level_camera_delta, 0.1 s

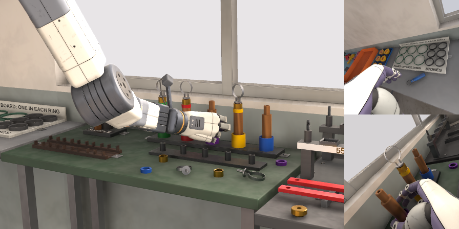R 98 356 1455, 27 38 88, 96 0 -29, 35, tips 15 22 124, 24 72 126, 6 72 126, -10 41 65, -21 40 59. L -619 72 1462, 0 100 0, 23 0 -97, 96, tips 15 12 123, 21 -106 124, 4 -106 125, -13 -107 122, -28 -104 102. Base. Camera 1220, -1 22 98, 100 3 0

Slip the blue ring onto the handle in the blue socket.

R500500499t500500500i500501500m500500500r500499500l500500499 L500500500 B500500500
